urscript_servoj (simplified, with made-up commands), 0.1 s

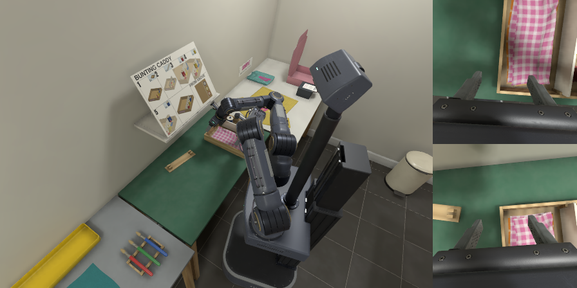R joints 74 67 97 115 -105 84 56, 481 -355 135, 45 -12 -88, -27 -96 0, 80. L joints -60 65 21 76 -49 60 84, 286 -301 135, 31 -9 -95, -27 -96 0, 80. Torso joints 470. Base. Camera 167 640 1065, 19 -67 -72, -96 -29 2
right: servoj([1.2889, 1.1723, 1.6922, 2.0085, -1.8268, 1.4650, 0.9776])
right: rq_move(69)
left: servoj([-1.0422, 1.1394, 0.3683, 1.3272, -0.8612, 1.0518, 1.4726])
left: rq_move(69)
set_torso([0.470])
set_base([0.000, 0.000, 0.0000])

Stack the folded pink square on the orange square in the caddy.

halt
